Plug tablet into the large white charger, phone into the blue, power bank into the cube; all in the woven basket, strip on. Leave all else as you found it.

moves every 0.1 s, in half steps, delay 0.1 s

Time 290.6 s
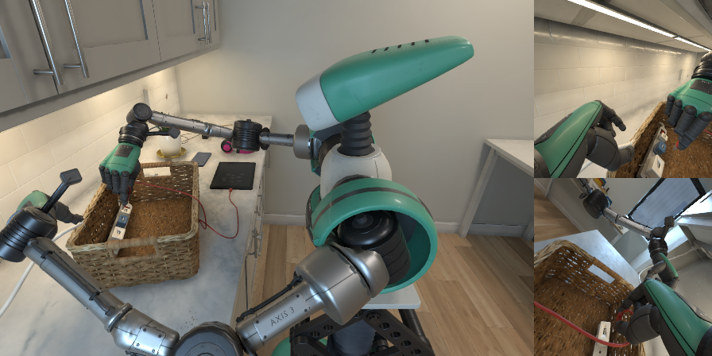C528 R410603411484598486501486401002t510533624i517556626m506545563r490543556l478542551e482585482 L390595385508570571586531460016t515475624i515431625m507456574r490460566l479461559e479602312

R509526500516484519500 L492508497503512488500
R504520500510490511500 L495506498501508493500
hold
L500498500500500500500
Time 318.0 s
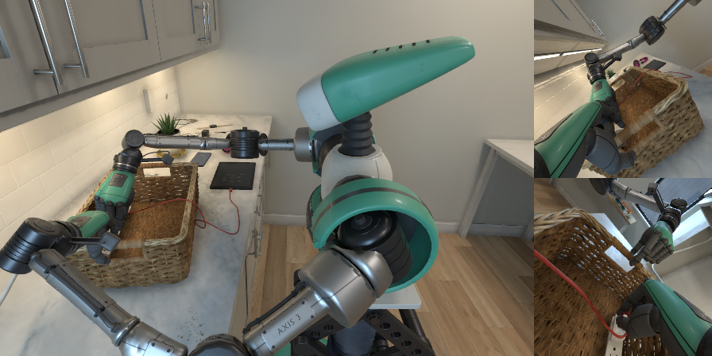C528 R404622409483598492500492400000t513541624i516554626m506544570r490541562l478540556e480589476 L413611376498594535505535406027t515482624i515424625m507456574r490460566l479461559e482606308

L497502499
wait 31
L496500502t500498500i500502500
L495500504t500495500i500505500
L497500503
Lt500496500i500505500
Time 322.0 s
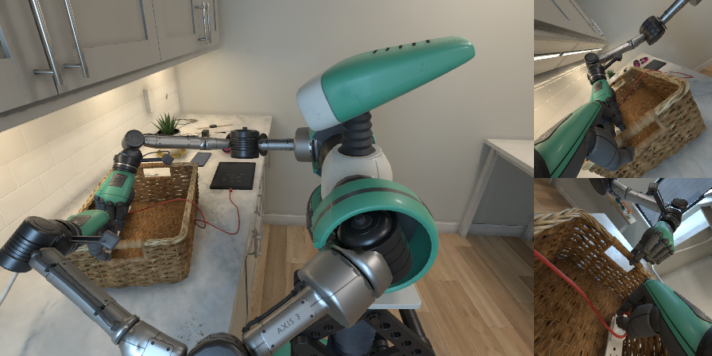C528 R404622409483598492500492400000t513541624i516554626m506544570r490541562l478540556e480589476 L413611377498594535505535406015t515475624i515433625m507456574r490460566l479461559e482606308

Lt500496500i500505500
Lt500496500i500505500
Lt500496500i500501500
Lt500496500
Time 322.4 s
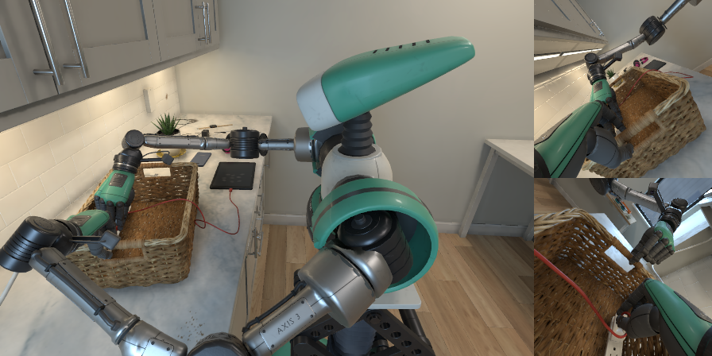C528 R404622409483598492500492400000t513541624i516554626m506544570r490541562l478540556e480589476 L413611377498594535505535406008t515470624i515436626m507456574r490460566l479461559e482606308

Lt500496500
Lt500496500
Lt500496500
Lt500496500
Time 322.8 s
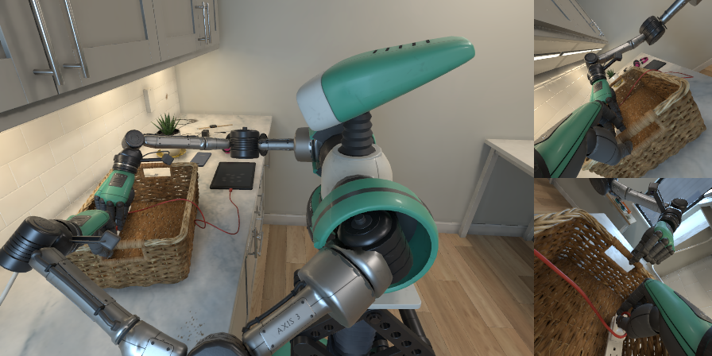C528 R404622409483598492500492400000t513541624i516554626m506544570r490541562l478540556e480589476 L413611377498594534505535406004t515465625i515436626m507456574r490460566l479461559e482606308

Lt500494498i501508498
Lt502482493i504521493m500500497r500499498l500499498
Lt503471486i506532485r500500497l500500497
Lt504468484i506534483m500500497l501500497
Lm500500497r500500497l501499497
L498498501m500500497r500500497l501499497
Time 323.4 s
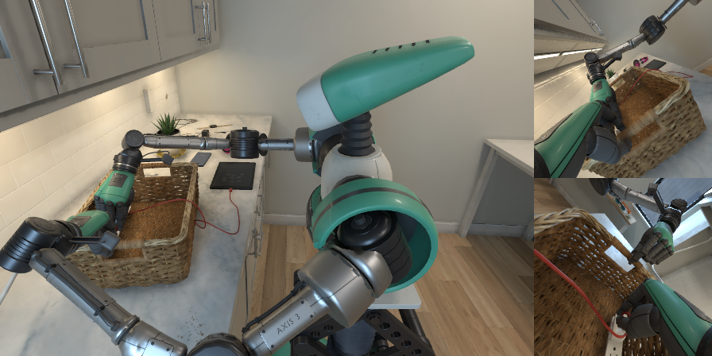C528 R404622409483598492500492400000t513541624i516554626m506544570r490541562l478540556e480590476 L413611377498594534506534406000t516463624i516439625m507456572r490460563l479461557e482606308

Lm500500497
Lm500500497r500500497l500500498
hold
L498496501m500500497r500499497l500500498
hold
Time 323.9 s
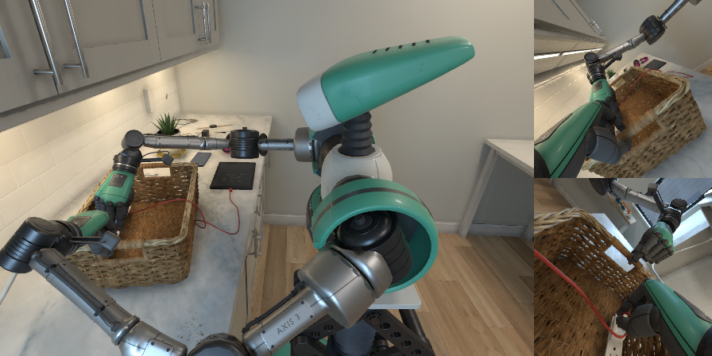C528 R404622409483598492500492400000t513541624i516554626m506544570r490541562l478540556e480589476 L413611377498594534506535406001t516463624i516439625m507456567r491460558l479460553e482606308

L499496503m500500497r499499498l500499499
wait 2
R496520502 L498496501t504467483m500499499r500498499l500499499
R494522501
R494522501
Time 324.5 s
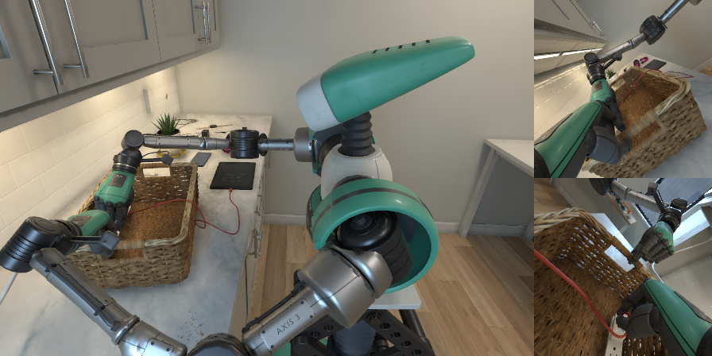C528 R403622409483598492500492400000t513541624i516554626m506544570r490541562l478540556e480589475 L413611377498594534506534406001t516464624i516440625m507455563r490458556l478459551e482606309

R491524500t503509498i502487496
Rt503510497i502486495m500500499
R489526501t503512497i502485495l501500499
Rt503513496i503484494m500500498r500500499
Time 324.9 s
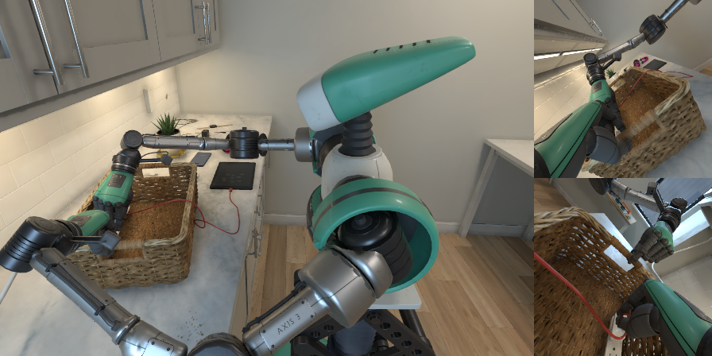C528 R403622408483598492500492400000t513540624i516553626m506544570r490541562l478540556e480589475 L413611377498594534506534406001t516464624i516440625m507455563r490457556l478458551e482606309

Rt503515495i503483494
Rt503515495i503482493l500500499 Li506530484
Rt502516494i501481492m500500499r500500499
Rt503517494i502480492m500500499l500500499
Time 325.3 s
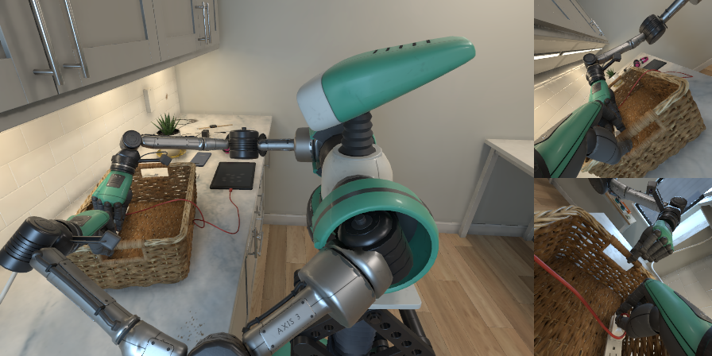C528 R402622408483598492500492400000t514541624i518553626m506544568r490541561l479540555e480589474 L413611377498594534506534406001t516464624i516440625m507455563r490457556l478458551e482606309

Rt503519493i502479491m500500498r500501498
Rt502520492i501478490
Rt503521492i503477490l500501499 L498496501
Ri503475489m500500499
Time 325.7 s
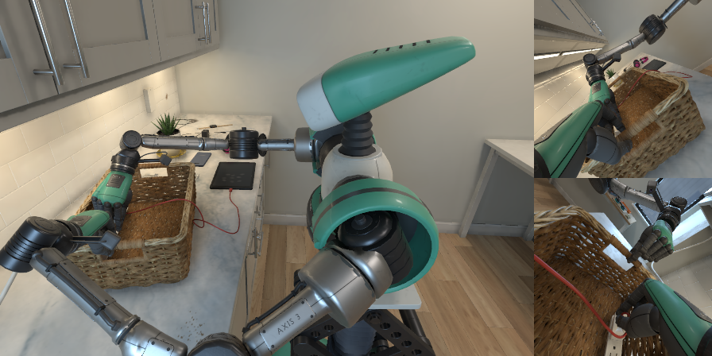C528 R402622408483598492500492400000t514541624i518553626m507544566r490542559l478540554e480589474 L413611377498594534506534406001t516464624i516440625m507455563r490457556l478458551e482606309

Rt503522491i503474488r500500499l500501499
Rt504524490i504473487m500500499
Rt504525489m500501499r500500499l500500499
Ri505472486m500501498r499501499
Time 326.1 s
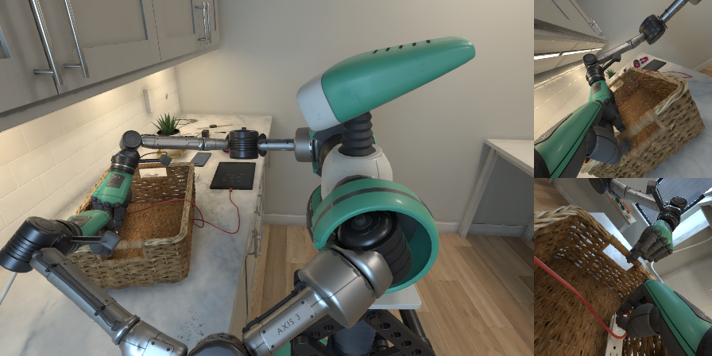C528 R402622408483598492500492400000t514543624i518550625m507544565r490542558l478541553e480589474 L413611377498594534506534406001t516464624i516440625m507455563r490457556l478458551e482606309

Rt505525489i505473486
Rt507524489i505475486r500501499l501500499
Rt509524489i505476486m500500501r500500499 Lt502476488i504523489
Lt502476487
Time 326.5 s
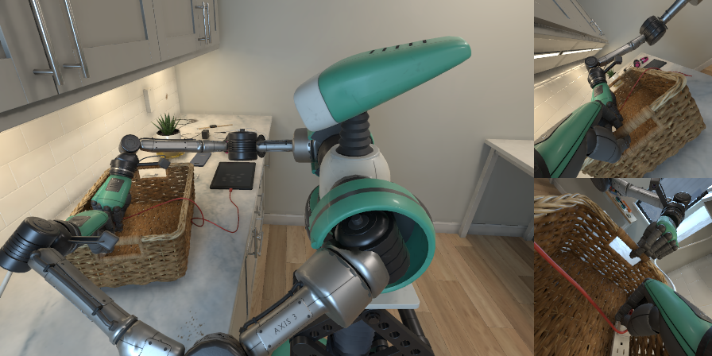C528 R402625409484598492500492400000t509551621i519537620m507545562r490543557l478541552e480590474 L412611377498594535506535406000t517456621i517447622m507455563r490457556l478458551e482606309

Ri503485490r500500499l500501499
Lt502474487i504523488
Ri503486491 Lt502476488i503521489
R503496501 Lt500489496i501510496
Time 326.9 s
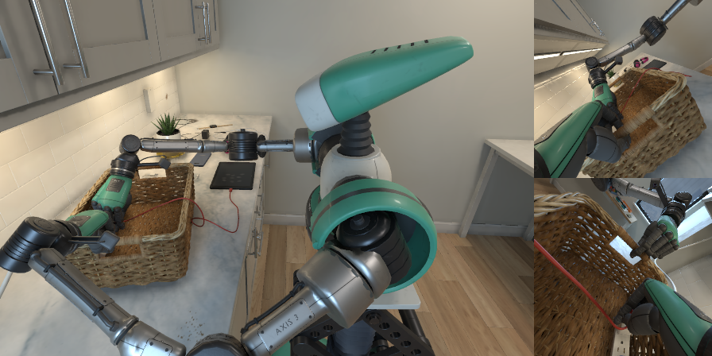C528 R402625408484598492500492400000t509551620i519536619m507545562r490543556l478542551e480590474 L412611377498594535506535406000t517457622i517447623m507455563r490457556l478458551e482606308

R503490501 Lt500500499i501500500
R503486501t508514494i502490494 Lt500501500i500499500
R504486498t508507498i501496498m500500499r500501499 Lt500501499i500498500
R504488500t507510496i501493496m500500499 Lt500500499i500498500
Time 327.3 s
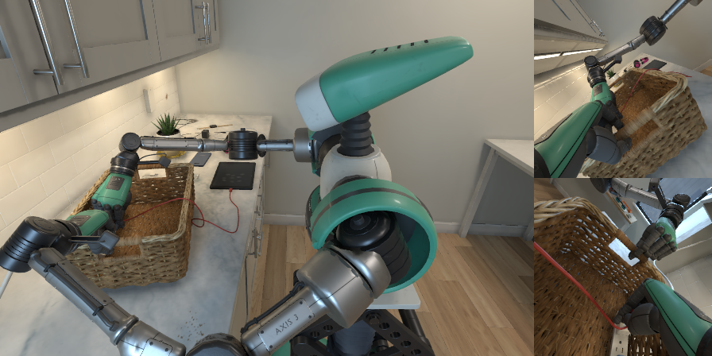C528 R402623408484598493500492400000t509551621i519538620m507545563r490543556l478542551e480589474 L412611377498594535506535406000t517462623i517446623m507455563r490457556l478458551e482606308

Rt508514494i502490494m500500499 Lt500501499i500496500
Rt509517492i503487492m500500501 Lt499511501i499487502m500502503r500500503l500501504
R500500500t509519491i503485490m500500501 Lt498515501i498484502m499501506r500501504l500501503
Lt498515500r500502507l501502506
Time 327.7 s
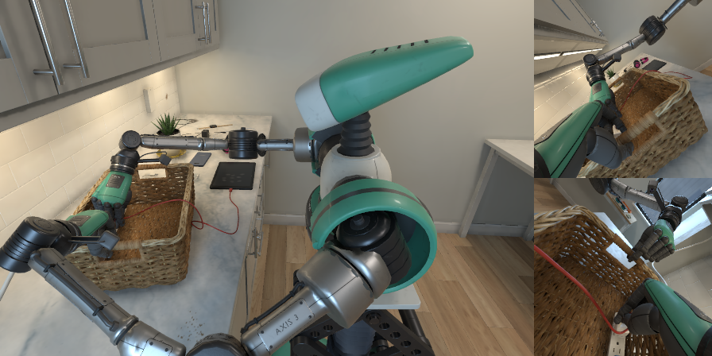C528 R402622409484598493500492400000t509551620i519537620m506545562r490544556l478542551e480589474 L412611377498594535506535406010t516472624i517438624m507456565r490457557l478459553e482606308

Lt499511500i499493501m500500506r500501504l500501503
Ri503487492 Lt499502500i499497500m500500506r500499503l500500503
Lt500498500r500500502l500500502
L503504497
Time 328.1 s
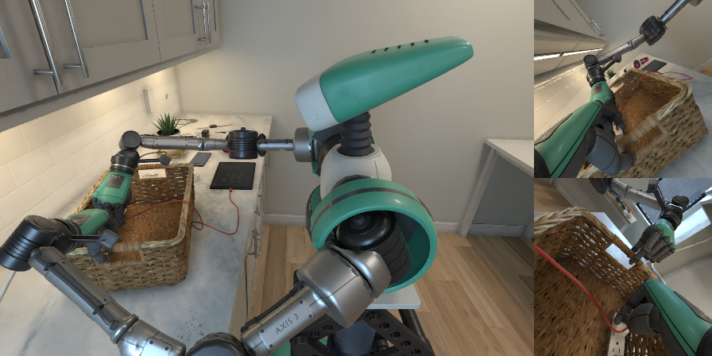C528 R402622409484598492500492400000t509552620i519537620m506545563r490544556l478542551e480589474 L412610377498594535505535406026t515483624i515427625m506457573r490458563l478460557e482606309

Lt500498500
L502502499r500500502l501500501
Lr500500502
Lr500501501
Lr500501501
hold
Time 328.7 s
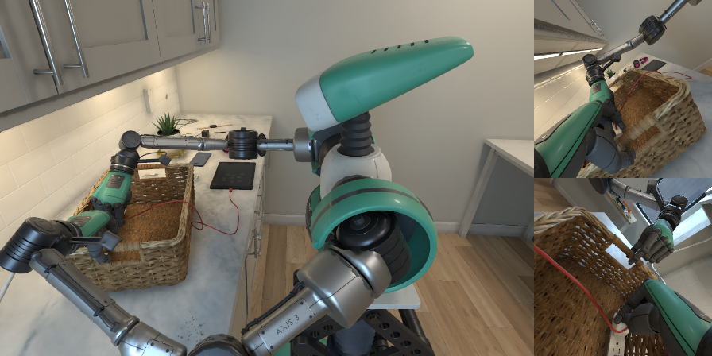C528 R402622408484598492500492400000t509552620i519537620m506545563r490544556l478542551e480589474 L413611377498594535506535406023t515480624i515427625m506456574r490460566l479460559e482606308

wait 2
L501496497
L500490496
L501476493
L501462488
L501446479e494470492
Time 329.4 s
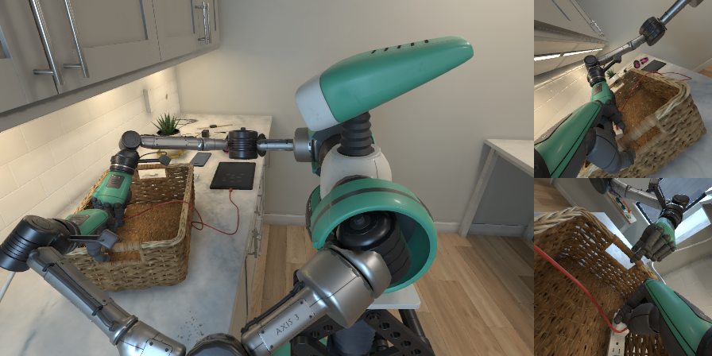C528 R402622408484598492500492400000t509552620i519537620m506545563r490544556l478542551e480589474 L413608376498594535506535406023t515480624i515427625m506456574r490460566l479460559e481604308

L502438477
L501458484
hold
L500498500
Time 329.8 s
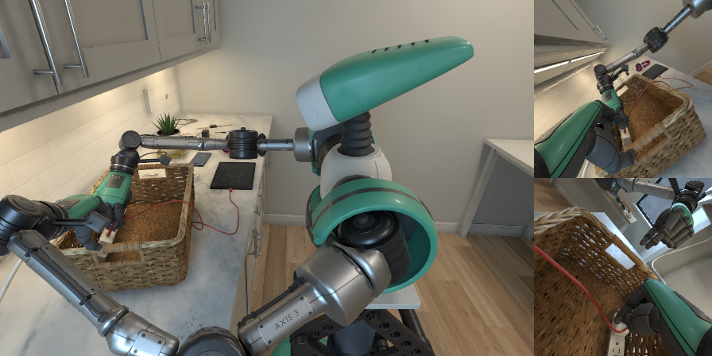C528 R402622408484598492500492400000t509552620i519537620m506545563r490544556l478542551e480589474 L413598372498594535506535406023t515480624i515427625m506456574r490460566l479460559e481599307

hold
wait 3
L499498503
hold
L500498500
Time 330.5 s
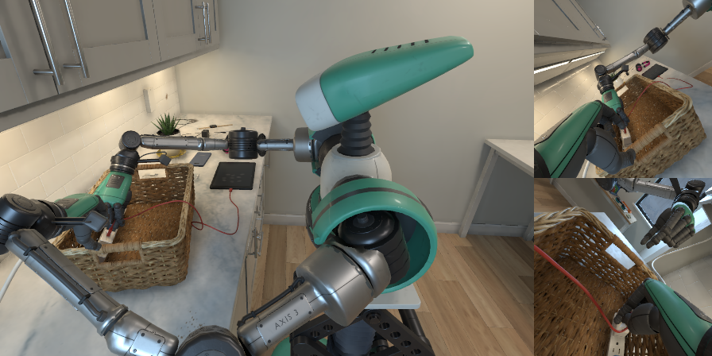C528 R402622408484598492500492400000t509552620i519537620m506545563r490544556l478542551e480589474 L413598372498594535505535406023t515480624i515427625m506456574r490460566l479460559e480599307

hold
Ri503485491
hold
hold
hold
hold
Ri503485490
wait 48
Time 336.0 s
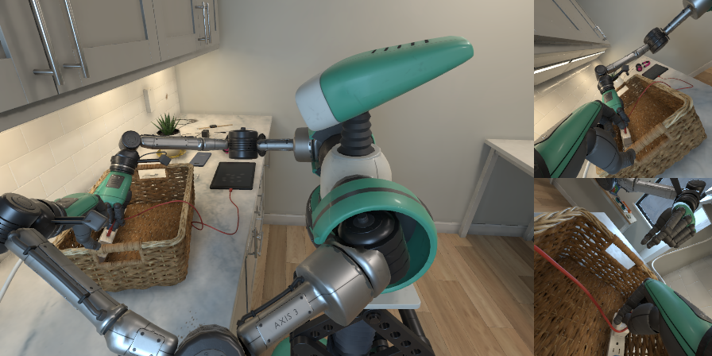C528 R402622408484598492500492400000t509552620i519537620m506545563r490544556l478542551e480589474 L413598372498594535505535406023t515480624i515427625m506456574r490460566l479460559e480599307

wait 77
Ri503487492
hold
hold
Ri503485491
hold
hold
hold
Ri503485490
hold
hold
hold
hold
hold
hold
hold
hold
hold
hold
hold
hold
hold
hold
hold
hold
hold
hold
hold
hold
hold
hold
hold
hold
hold
hold
hold
hold
hold
hold
hold
hold
hold
hold
hold
Ri503487492
hold
hold
hold
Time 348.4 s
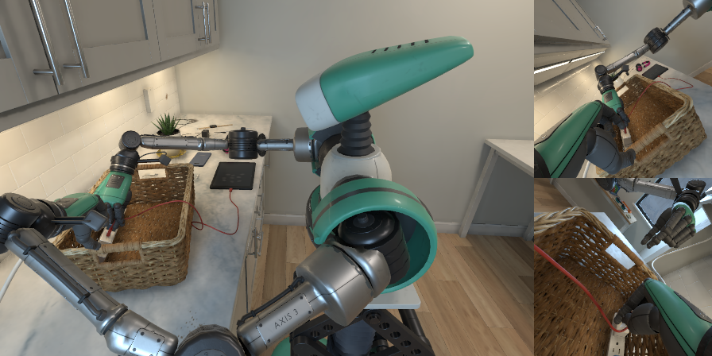C528 R402622408484598492500492400000t509552620i519536619m506546563r490544556l478542551e480589474 L413598372498594535506535406023t515480624i515427625m506456574r490460566l479460559e480599307

Ri503485490
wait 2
Ri503487491
R500498500t509516492i503488492r500499500 L498498501501496497500t500497500i500503500
R500492500t508504498i500501499m500500502r500499502l500499501 L490498502503486488500t500491500i500509500
R502486499t507485503i497521505m500498507r500499505l501499504 L480496505504476480500t500489500i500511500
R502482499t506474504i496531506r500498509l501497508 L477494506505472478500t500490500i501511500
R500482500t507472505i496530507m500499509 L477494506507470477500t500491500i501508500
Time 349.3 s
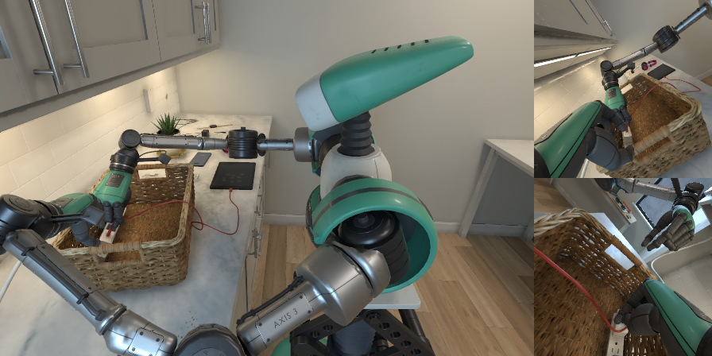C528 R403621408484598493500492400000t509550620i519538618m506544567r490542559l478541553e480588474 L410597373503593537520536409010t515471624i515436625m506456574r490460566l479460559e480599308

R500486500500502500500t509470505 L478496506507472477500t500495500
R499494498t504489502m500499503r500500502l500500502 L478496506505472478500t500498500i500504500
R497498497500504500500t500499500i499503500m500500502r500499501 L478494504505470478500t500497500
R497498497500504500500t499504500 L476494505505470478500t501496499i501506498r500500499
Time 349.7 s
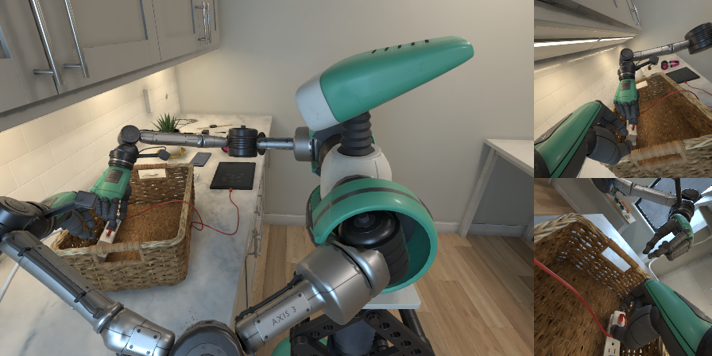C528 R402618408484598493499492400018t516522624i516567625m507544573r490541565l479539559e480587474 L406596374510590542542534416001t515465624i516442625m506456574r490460566l479460559e479599309

R497498499500504500500t499503500 L477496506505472478500t500501500i500501500r499500500
R499498498500504500500 L477496508505472478500t500498499i500502499
R498498496 L476498509507470477500t501487495i502513495m500500498r500500498l500500499
R497496497500504500500 L474498510507470477500t503474489i505525488m500500497r500500497l500500497
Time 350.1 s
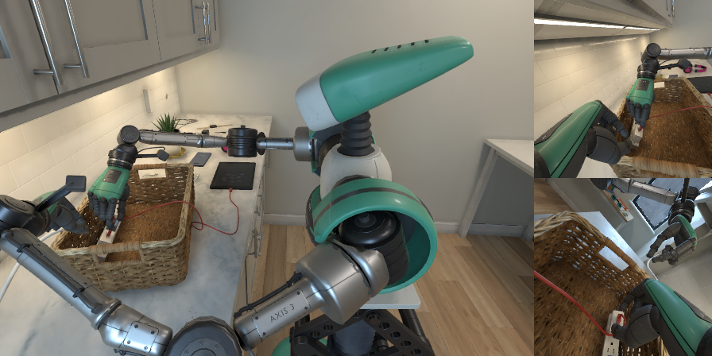C528 R401618408484598493495492400015t515526625i515568625m507544575r490540566l479539560e479587473 L401595376516586549566527430000t515463623i516446625m506456574r490460566l479460559e478597310

R497496497 L474500510505472478500t504472486i506527485m500500497
R499498498500504500500 L472500511505472478500t500506502i499494502m500501500r500500499l501500500
L470502512505472478500t500506502i499492502m500500502r500500502l500500502e493486508
L469502514505472478500t500505502
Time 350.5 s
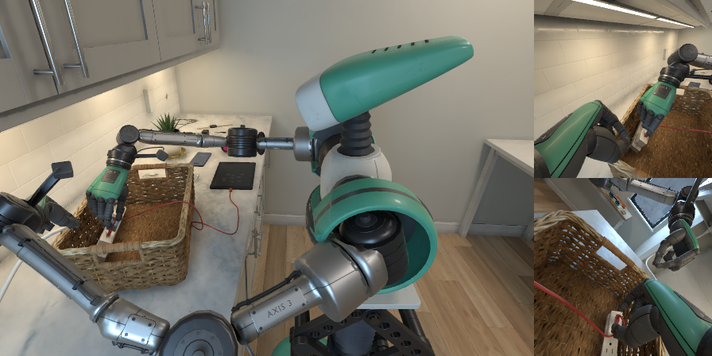C528 R401618407484598494493492401015t515526625i515568625m507544575r490540566l479539560e479587473 L395595378520580557583517447000t515460623i517448624m506457572r490460563l479460557e476595312

L467502515505470478500m500500502r500500502l500500502
R500498500 L467504515505470478500
L467504515505470478500m500500501
L467504515505472478500t500499500
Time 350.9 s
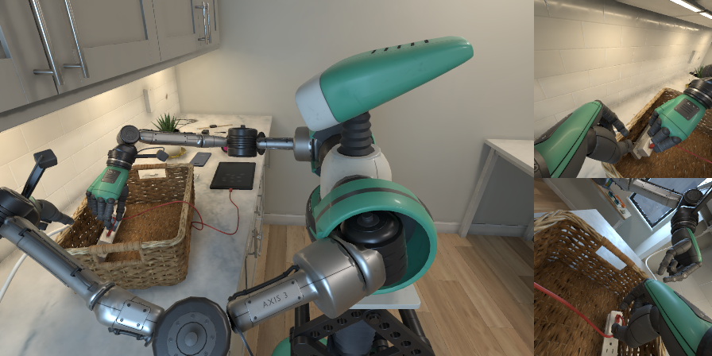C528 R401618407484598494493492401015t515526625i515568625m507544575r490540566l479539560e479587473 L388596382520574564594504467000t515464624i516442625m506457574r490460566l479460559e474593316

L467502515506472480500
L467504515505470478500
L468506517505470478500i500501500
L469506519505472478500
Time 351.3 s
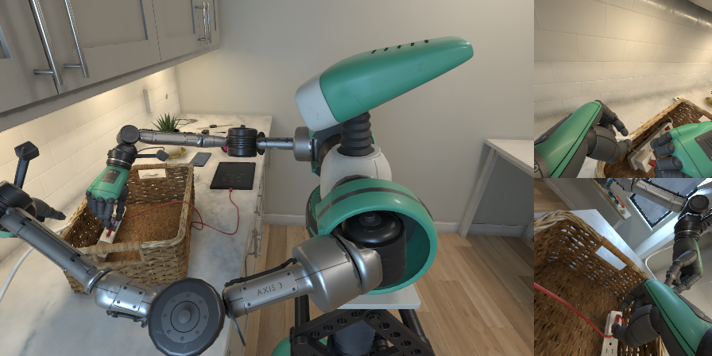C528 R401618407484598494493492401015t515526625i515568625m507544575r490540566l479539560e479587473 L380597385517568571598488487000t515463624i516442625m506456574r490460566l479460559e471590322

L470506521505472478500
L471510522505470478500
L472512526505470478500
L471516529505470478500
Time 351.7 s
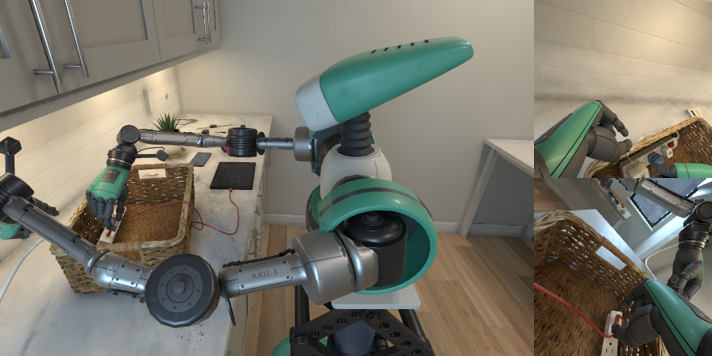C528 R401618407484598494493492401015t515526625i515568625m507544575r490540566l479539560e479587473 L374599390513562577596472507000t515463624i516443625m506456574r490460566l479460559e469586331

L472518531505472478500
L477518531506476480500
L487510519504484489500
hold
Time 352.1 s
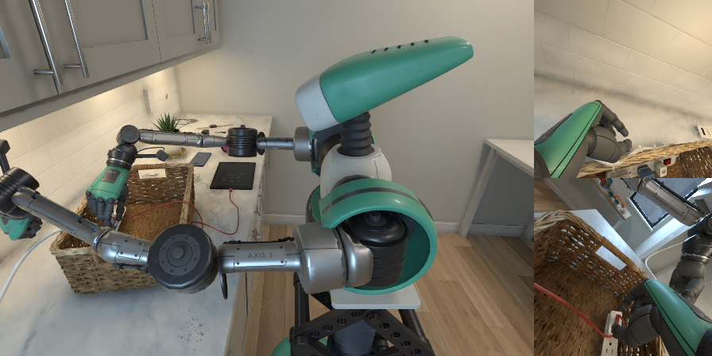C528 R401618407484598494493492401015t515526625i515568625m507544575r490540566l479539560e479587473 L368602397507557582587457522000t515463624i516443625m506456574r490460566l479460559e468582341

hold
hold
hold
R498502501500498500500t500502500 L499510503
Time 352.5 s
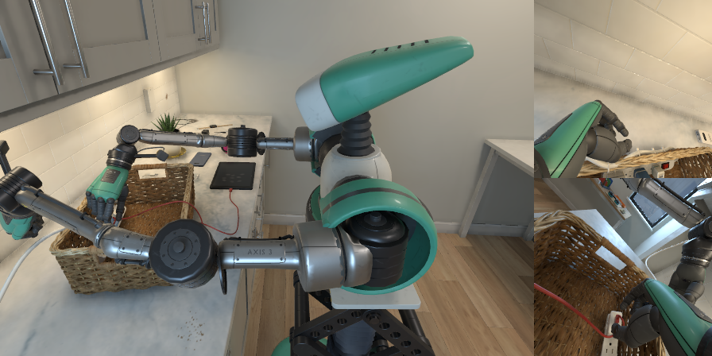C528 R401618407484598494493492401015t515526625i515568625m507544575r490540566l479539560e479587473 L368602396506557582587457524000t515463624i516443625m506456574r490460566l479460559e468582341

R497502499t500503500i501498500 L500520504500498500500
R498502496500498500500t501512497i502489498m500500498r500501499l500500499 L500526504500496500500
R497502495500498500500t499501500i500499500m499500500r500501500l501500500 L499526503
R498504496500498500500t500510497i501491498m500500499r500500499l500500499 L499522503500498500500
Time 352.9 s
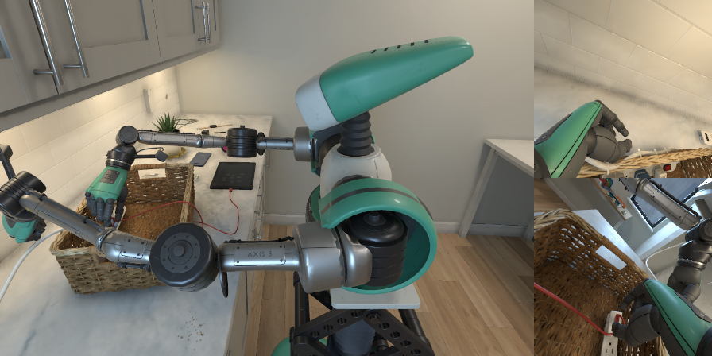C528 R400618407484598494494492400010t516529624i516565625m507544574r490540566l479539560e479587472 L368606397505557582587457525000t515463624i516443625m506456574r490460566l479460559e468585340

R499504498500498500500t499496501i499504501m500500501r500500501l500500501 L501522502
R499506498t500506498i500493498m500500499r500500499l500500499 L500524500
R499506498t500494501i499504501m500500501r500500501l500500501 L500522500
R500504500t499495501i499503501
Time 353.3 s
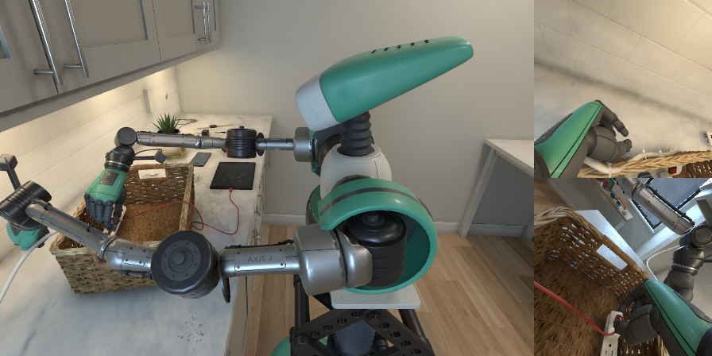C528 R400619406484598493495492400002t516534623i516560624m506544574r490540565l479539559e479587471 L367612397504557582586457526000t515463624i516443625m506456574r490460566l479460559e468588340

Rt499493502m500500501 L502506499
Rt499495502
L500502500
hold
